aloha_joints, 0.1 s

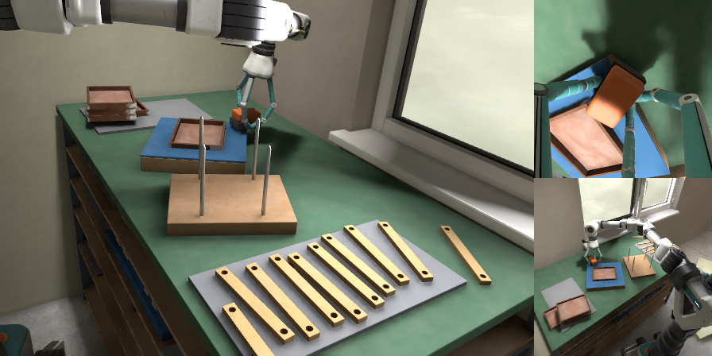R joints 118 94 -122 69 -81 83 -51, 391 -676 859, 4 13 -99, -90 -42 -9, 37, tips 0 -40 198, 6 17 194, -5 16 194. Torso joints 322. Base. Camera -809 -496 1290, 88 -18 -44, -16 -98 8
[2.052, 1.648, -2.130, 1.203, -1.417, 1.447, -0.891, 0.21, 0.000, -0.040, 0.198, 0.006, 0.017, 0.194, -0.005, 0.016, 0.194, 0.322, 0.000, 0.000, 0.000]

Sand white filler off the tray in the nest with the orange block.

[2.049, 1.689, -2.104, 1.277, -1.449, 1.455, -0.845, 0.13, 0.000, -0.005, 0.190, -0.003, -0.006, 0.187, 0.005, -0.003, 0.188, 0.322, 0.000, 0.000, 0.000]
